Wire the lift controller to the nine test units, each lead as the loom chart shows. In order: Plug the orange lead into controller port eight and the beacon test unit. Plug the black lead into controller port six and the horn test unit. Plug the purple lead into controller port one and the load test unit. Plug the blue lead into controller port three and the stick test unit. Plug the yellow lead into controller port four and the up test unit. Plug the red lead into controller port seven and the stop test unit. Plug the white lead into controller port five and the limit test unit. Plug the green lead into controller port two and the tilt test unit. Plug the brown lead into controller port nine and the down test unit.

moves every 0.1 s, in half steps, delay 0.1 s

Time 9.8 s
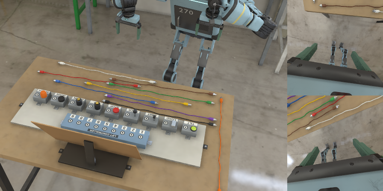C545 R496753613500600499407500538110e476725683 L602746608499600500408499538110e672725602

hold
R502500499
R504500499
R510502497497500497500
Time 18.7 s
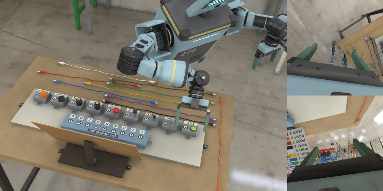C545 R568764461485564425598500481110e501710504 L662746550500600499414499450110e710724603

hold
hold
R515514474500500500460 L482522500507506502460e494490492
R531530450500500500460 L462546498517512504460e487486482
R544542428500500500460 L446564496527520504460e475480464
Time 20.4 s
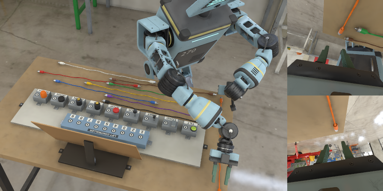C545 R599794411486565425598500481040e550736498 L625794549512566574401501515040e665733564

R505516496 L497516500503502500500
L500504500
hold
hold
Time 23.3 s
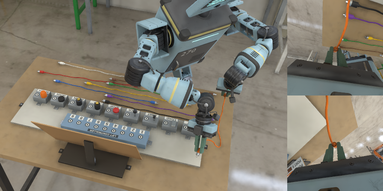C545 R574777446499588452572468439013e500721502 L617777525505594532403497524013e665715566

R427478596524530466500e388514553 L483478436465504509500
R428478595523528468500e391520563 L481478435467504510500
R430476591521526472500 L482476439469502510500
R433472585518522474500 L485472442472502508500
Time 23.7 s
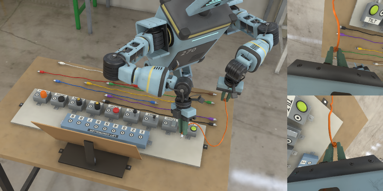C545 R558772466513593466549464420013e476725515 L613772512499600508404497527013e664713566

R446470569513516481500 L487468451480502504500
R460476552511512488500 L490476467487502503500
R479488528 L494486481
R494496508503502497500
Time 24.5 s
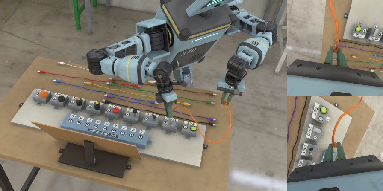C545 R547766480521594472535466413014e465729525 L610766502495600494404497529013e661711566

hold
hold
B499499499
B498496497
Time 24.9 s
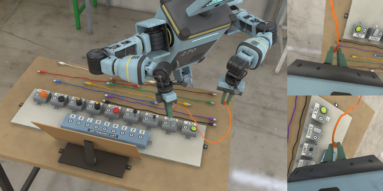C545 R547766480521594472535466413014e465729525 L610766502495600494404497529013e661711566

B496492493
B494488489
L497500500499500498500 B492485486
B490481483
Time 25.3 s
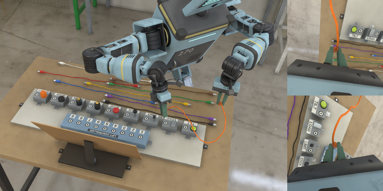C545 R538766481520594472532466412014e457729528 L601766501495600494405497532013e654711563

B488477479
B487474476
B485471473
B484468472
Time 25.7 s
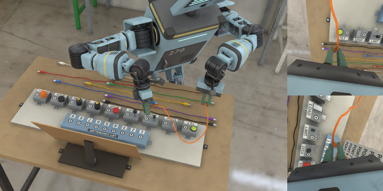C545 R516766483518594470526466410014e438729536 L581766499495600494408497538013e638711558

B482466470
B481465468
B480464466
B480463465
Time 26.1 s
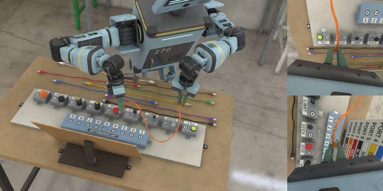C545 R485766489516594469517466407014e414729549 L551766499494600495412497547013e614711552

B480462465
B480461465
B480462465
B480463466
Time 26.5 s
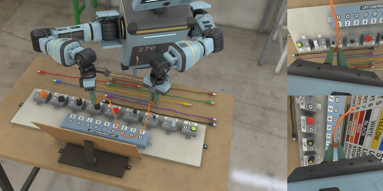C545 R453766499512594467507466406014e388729566 L520766502494600496417497556013e588711548

B480464467
B482466469
L500500500 B483468471
B484470473
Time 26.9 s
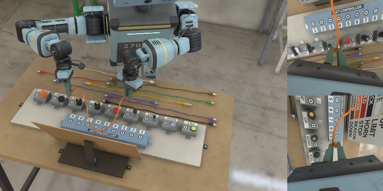C545 R425766511509594466498466406014e367729584 L492766507493600496423497563013e564711547

B486473475
B488476478
B489479481
B491483484
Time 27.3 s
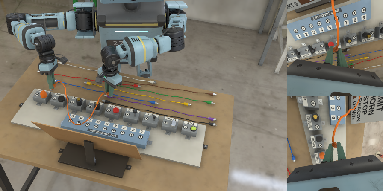C545 R406766521507594466492466406014e353729598 L472766513493600497427497568013e546711547

B493486487
B495490491
B497495495
hold
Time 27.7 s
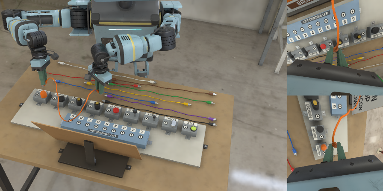C545 R397766526506594465489466407014e347729604 L463766516493600497429497570013e539711548

hold
hold
hold
hold
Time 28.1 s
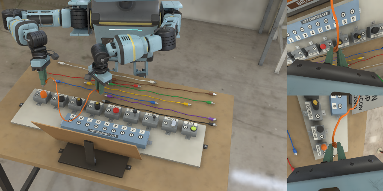C545 R398766526506594465489466406014e347729604 L464766516493600497429497570013e539711548

R485510510501510486500 L482510481491502508500
R471520522502522472500 L464520460481502518500
R462518527501528465500 L454520452477504522500
R464512525502530462500 L454512452474504525500
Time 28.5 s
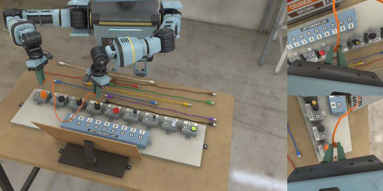C545 R393769529517592465472470409014e345734614 L458769509483598487430497572013e539714547

R465508524502530459500 L456510454472504526500
R470510523505530459500 L460510456471504527500
R468514522505532459500 L461514457471504527500e512512495
R468524522503532461500e509534563 L462524459474504528500
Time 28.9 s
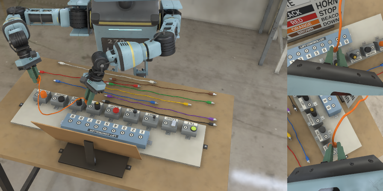C545 R386772534536585461445486418014e345739629 L449772500464588468433499574013e540718546

R471546522501528465500e511532562 L463544463475504524500
R476566518501522470500e511526551 L468568469480504520500
R483566511501512483500 L479568478
R494558505 L491558489495500504500
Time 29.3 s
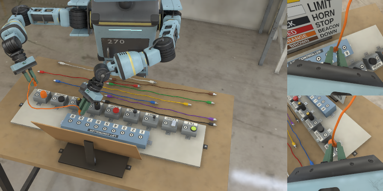C545 R381784538546577456431500428014e347745640 L442784493452577459434500575013e539727545

R498538501500500500500 L497538497
R498518501 L500518500498500501500
hold
hold
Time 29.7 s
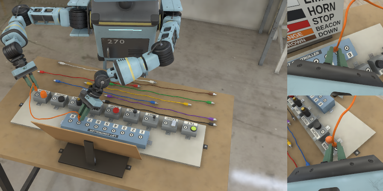C545 R380789538546577456431500428014e347744640 L442789493452577458434500575013e539730545

hold
hold
hold
hold
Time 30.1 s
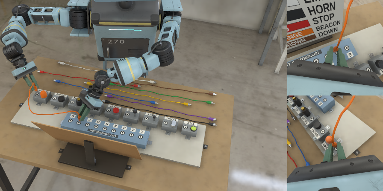C545 R380789538546577456431500428014e347744640 L442789493452577458434500575013e539730545

hold
hold
hold
hold
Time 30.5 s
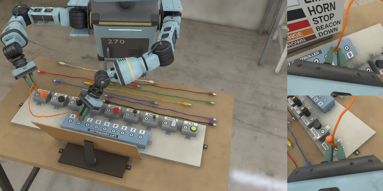C545 R380789538546577456431500428014e347744640 L442789493452577458434500575013e539730545

hold
hold
hold
hold
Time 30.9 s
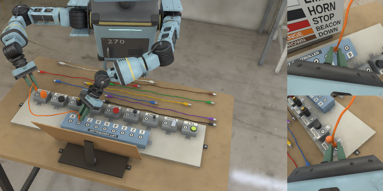C545 R380789538546577456431500428014e347744640 L442789493452577458434500575013e539730545

hold
R498508501497500500500 L489504509500500506500
R498516504496500498500 L481508518499500508500
R498512504 L485510516500500506500
R498504501 L494510505e496500501
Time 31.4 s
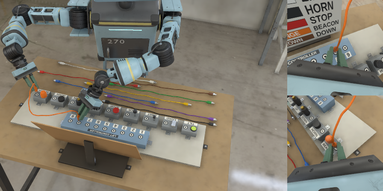C545 R380791539547576454431499428014e348745641 L439790495449575457434498575013e538731545

R500504500 L498510501
R500510500 L500510500
R500512500 L500514500
R498514501 L500514500
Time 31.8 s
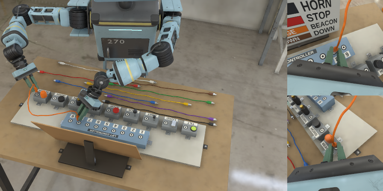C545 R380793539547576454431499428014e348745641 L439792495449575457434498575013e538732545

R498516501 L500516500
R498520501 L501520502
R498526501 L501526502500500500500
R498530501 L501532502
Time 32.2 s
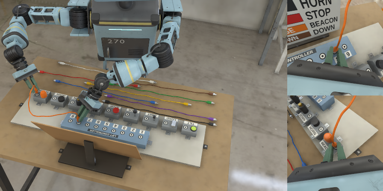C545 R380794539547575453431498428014e348745641 L439794495448573456434498575013e538733545

R498528501 L501530502
R498522501
R500510500e500506497 L500510500
R500500500 L500500500
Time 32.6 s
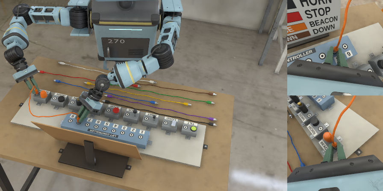C545 R380795539548574453431498428014e348745641 L439795495447573456434498575013e538734545

R502498499 L500498500
hold
hold
R500498500
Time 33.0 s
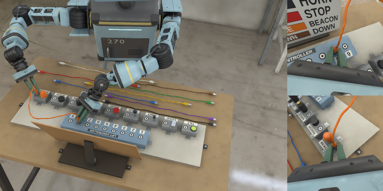C545 R380795539547576454431499428014e348745641 L439795495448574457434498575013e538734545

L500498500
R500498500500500500510 L500498500500500500510
hold
hold
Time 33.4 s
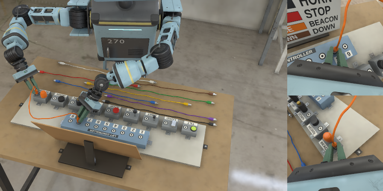C545 R380795539547576454431499428023e348745641 L439795495448574457434498575022e538733545

hold
R500498503 L503496503
R498482510 L515478524
R494464518 L530456551e546450495
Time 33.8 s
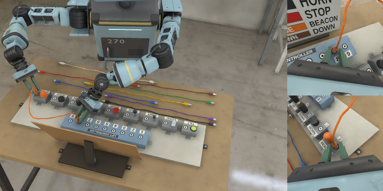C545 R380793539547576454431499428024e348745642 L440793497448574457434498575023e540732544

R498450525 L550438568
R504444526 L563430575
R515446524500500503500 L579432572503502497500
R525448521502498506500e502502509 L590436566504504492500e591436517
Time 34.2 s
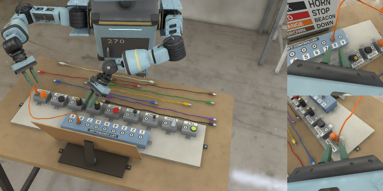C545 R381782545546576454431498428024e349746647 L453779512449574457435498576023e556718545

R534454518508496512500e497496490 L603444557506506485500e587430526
R543458513513494518500e490486472 L611450547506510479500e587436534
R552464509514494522500 L618458537508512472500e588444538
R558472506515494527500 L624468529510514468500e583454542
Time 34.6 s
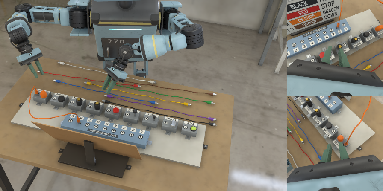C545 R389773548538584461434495425024e348743642 L477768522457582462440505580023e575705551

R564478504516492528500 L627474520510516468500
R568480500516490528500 L631480515510516465500
R574486498517490530500 L633488508510518463500
R576492496519492531509 L633492502512518461509e559490539
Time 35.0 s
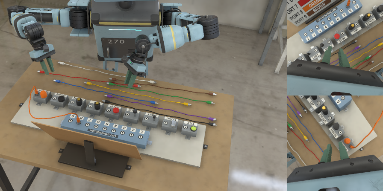C545 R406768549517595476441490420024e345735621 L508763525478594472454515588023e592701560

R576496493519492531500 L634498494510518460500e549490537
R577498492520490533500 L633502490510518460500e543496532
R579502491521490534500 L634510488512520458500e536502527
R582506491520490533500e584448345 L633514484511520457500e531502524
